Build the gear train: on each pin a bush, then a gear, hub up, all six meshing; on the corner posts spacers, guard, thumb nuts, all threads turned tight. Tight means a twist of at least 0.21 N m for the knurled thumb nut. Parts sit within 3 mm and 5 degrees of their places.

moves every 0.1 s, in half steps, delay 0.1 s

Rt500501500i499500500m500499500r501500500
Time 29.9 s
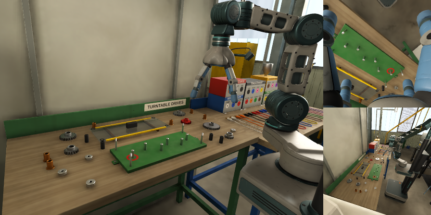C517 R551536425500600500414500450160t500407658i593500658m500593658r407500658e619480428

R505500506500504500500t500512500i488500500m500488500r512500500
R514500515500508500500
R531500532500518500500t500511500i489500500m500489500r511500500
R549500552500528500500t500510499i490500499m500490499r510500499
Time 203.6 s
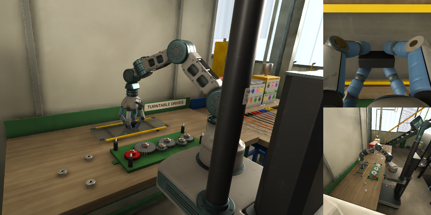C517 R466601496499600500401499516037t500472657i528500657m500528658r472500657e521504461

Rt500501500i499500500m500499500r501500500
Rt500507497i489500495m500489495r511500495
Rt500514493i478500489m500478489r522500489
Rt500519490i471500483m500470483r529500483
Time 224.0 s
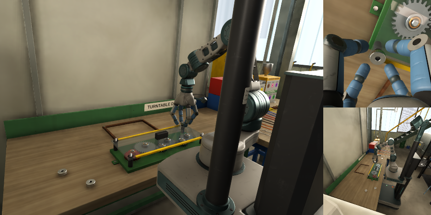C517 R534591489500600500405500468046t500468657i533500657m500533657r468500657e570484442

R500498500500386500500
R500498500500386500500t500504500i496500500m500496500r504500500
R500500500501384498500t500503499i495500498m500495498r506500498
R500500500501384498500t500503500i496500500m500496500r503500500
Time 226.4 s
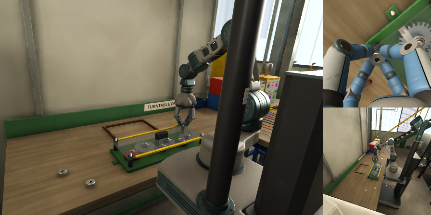C517 R534591489500600500418500443022t500480657i520500657m500521657r480500657e570485442

R499498502500614500500r522500488
R499500502500616500500e503504500
R499500502501616498500
R499498502503616500500
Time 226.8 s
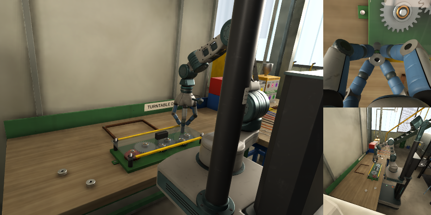C517 R534592489500600500402500522022t500480657i520500657m500521657r480500657e570484442

R499500502500616500500
R500498503502616501500
R500498503500614500500
R500500503500616500500
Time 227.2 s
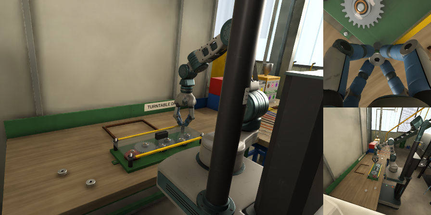C517 R534592489501600500450500586022t500480657i520500657m500520657r480500657e569484442

R500500503502616501500
R502498501502616501500
R502498501500616500500e504502498
R502500501500616500500
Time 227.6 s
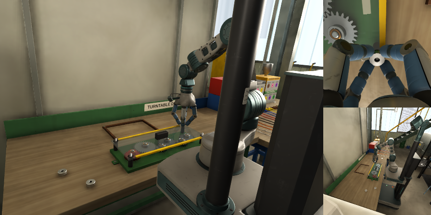C517 R534592489500600500529500596022t500480657i520500657m500520657r480500657e569484442

R502500501500614500500
R502500501500614500500
R502498501500616500500
R502498501500616500500
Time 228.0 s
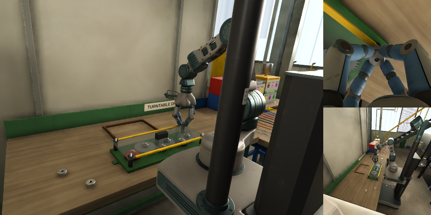C517 R534592489500600500590500544022t500480657i520500657m500520657r480500657e569484442

R500500500500616500500
R500500500501616498500
R500500500501616498500e504502498
R500500500500590500500t500507497i489500495m500488495r512500495
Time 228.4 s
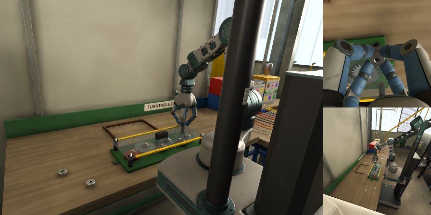C517 R534592489501600500593499463022t500480657i519500657m500521657r480500657e568483442

R501498498502544501500t500499500i501500500m500499500r500500501
R500500500500510500500t500498500i502500500m500502500r498500500
R500500500500498500500t500496500i504500500m500504500r496500500
R500500500500472500500t500490500i511500500m500510499r489500499
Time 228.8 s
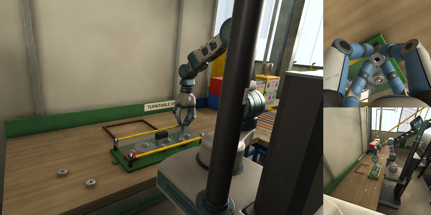C517 R534592489500600500578500438026t500478657i522500657m500523658r478500658e569484442

R500500500500428500500t500489500i511500500m500511499r488500499
R500498500500396500500t500492500m500508499r492500499
R500500500500386500500t500497500i504500500m500503500r497500500
R500500500500386500500i501500500
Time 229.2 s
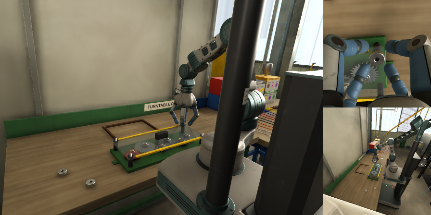C517 R534591489500600500599500486046t500467657i532500657m500532657r467500657e569484442

R500500500500386500500
R500500500500384500500
R500500500500384500500
R500500500500384500500
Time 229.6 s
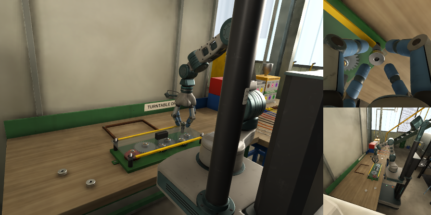C517 R534592489500600500578500563046t500467657i533500657m500532657r467500657e569484442

R500500500500386500500
R500500500498386499500
R500500500498386499500
R500500500500384500500
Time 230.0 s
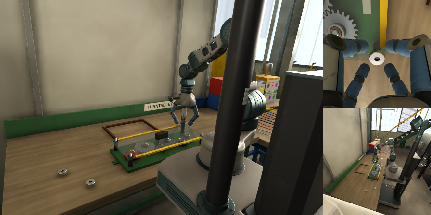C517 R534592489500600500507500600046t500467657i533500657m500532657r467500657e569484442

R500500500500384500500
R500498500500386500500e506506499
R500500500500386500500
R501500498500384500500
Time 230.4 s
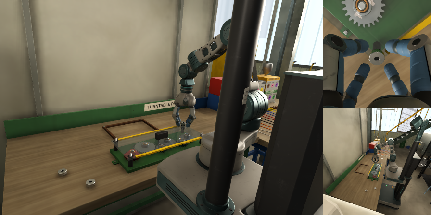C517 R534591489500600500431500573046t500467657i533500657m500532657r467500657e569484442

R497500500500384500500
R497500500500386500500
R500500500500386500500
R500500500500384500500
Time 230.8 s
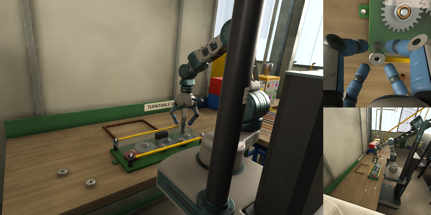C517 R534592489500600500400500499046t500467657i533500657m500532657r467500657e570484442

R500500500500384500500
R500500500500386500500t500504500i495500500m500496500r505500500
R500498500500386500500
R500500500500386500500t500504500m500496500r505500500e505506496
